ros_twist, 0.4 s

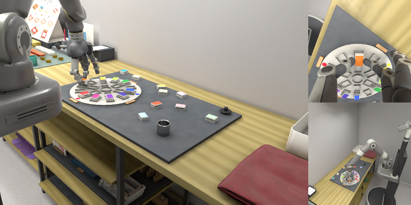R 514 313 67, 7 -1 -100, 90 43 6, 21, tips 0 -25 175, 30 95 176, 0 20 177, -30 94 176. Base. Camera -212 -668 492, 72 56 -41, 63 -77 4

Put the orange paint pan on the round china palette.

twist: {linear: {x: -0.003, y: -0.003, z: -0.030}, angular: {x: 0.00, y: 0.00, z: 0.02}}
gripper: {position: 0.006}
thumb: {thumb_x: 0.000, thumb_y: 0.000, thumb_z: 0.000}
index: {index_x: 0.000, index_y: 0.000, index_z: 0.000}
middle: {middle_x: 0.000, middle_y: 0.000, middle_z: 0.000}
ring: {ring_x: 0.000, ring_y: 0.000, ring_z: 0.000}
cmd_vel: {linear: {x: 0.000, y: 0.000}, angular: {z: 0.000}}
